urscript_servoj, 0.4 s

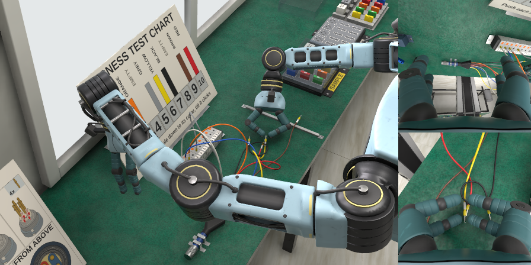R joints 35 50 -51 84 105 -82 -6, 416 -182 21, -29 66 -70, 92 40 0, 8, tips 19 -12 109, 19 12 109, -19 12 109, -19 -12 109. L joints 79 20 -65 45 82 -110 127, 561 182 172, -30 -14 -94, 21 -97 8, 112, tips 19 66 131, 19 -66 131, -19 -66 131, -19 66 131. Torso joints 653. Base. Camera 16 854 1121, 36 -61 -70, -85 -52 1
servoj([0.6154, 0.8640, -0.8837, 1.4606, 1.8313, -1.4342, -0.1106]) # right
rq_move(236) # right
set_thumb([0.019, -0.012, 0.109]) # right
set_index([0.019, 0.012, 0.109]) # right
set_middle([-0.019, 0.012, 0.109]) # right
set_ring([-0.019, -0.012, 0.109]) # right
servoj([1.3790, 0.3407, -1.1260, 0.7938, 1.4384, -1.9284, 2.2178]) # left
rq_move(0) # left
set_thumb([0.019, 0.066, 0.131]) # left
set_index([0.019, -0.066, 0.131]) # left
set_middle([-0.019, -0.066, 0.131]) # left
set_ring([-0.019, 0.066, 0.131]) # left
set_torso([0.653])
set_base([0.000, 0.000, 0.0000])

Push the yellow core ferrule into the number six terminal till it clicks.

servoj([0.5282, 0.9580, -0.8793, 1.6197, 1.7777, -1.2875, 0.0202]) # right
set_middle([-0.019, 0.013, 0.109]) # right
set_ring([-0.019, -0.013, 0.109]) # right
servoj([1.3792, 0.3400, -1.1261, 0.7928, 1.4386, -1.9289, 2.2176]) # left
